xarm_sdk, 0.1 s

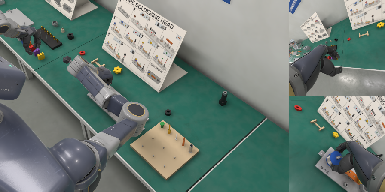R 555 115 53, -1 1 -100, 100 -8 -1, 42, tips 15 18 124, 24 75 126, 6 75 125, -10 43 56, -22 42 51. L 478 400 193, 0 0 -100, -97 -26 0, 33, tips 15 -23 125, 23 -70 125, 7 -70 126, -10 -40 66, -21 -39 60. Base. Camera -175 -587 1097, 56 37 -74, 54 -84 0
right.set_servo_cartesian([555.2, 115.0, 52.7, -179.5, -0.8, 85.6])
right.set_gripper_position(376)
right.move_thumb(15.0, 17.6, 124.2)
right.move_index(24.1, 74.9, 125.9)
right.move_middle(6.0, 75.2, 125.4)
right.move_ring(-10.2, 43.0, 56.0)
right.move_little(-21.9, 41.8, 51.0)
left.set_servo_cartesian([477.5, 399.5, 192.8, 179.9, 0.0, -74.9])
left.set_gripper_position(290)
left.move_thumb(14.6, -22.6, 124.8)
left.move_index(23.1, -70.2, 125.4)
left.move_middle(6.5, -70.4, 125.6)
left.move_ring(-9.9, -40.0, 66.1)
left.move_little(-21.3, -39.0, 59.6)
base.move(0.0, 0.0, 0.0)

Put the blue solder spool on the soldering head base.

right.set_servo_cartesian([554.8, 114.7, 52.6, -179.4, -0.8, 85.6])
right.set_gripper_position(246)
right.move_thumb(16.0, 36.6, 120.2)
right.move_index(22.8, 64.9, 124.3)
right.move_middle(5.9, 64.3, 122.4)
right.move_ring(-10.6, 42.6, 55.6)
right.move_little(-21.5, 41.7, 50.9)
left.set_servo_cartesian([477.6, 399.6, 192.8, 179.9, 0.0, -74.9])
left.set_gripper_position(288)
left.move_thumb(14.8, -23.2, 124.1)
left.move_index(23.2, -70.2, 125.5)
left.move_middle(6.6, -70.3, 125.7)
left.move_ring(-9.9, -40.0, 65.8)
left.move_little(-21.0, -38.9, 59.7)
base.move(0.1, 0.1, 0.0)
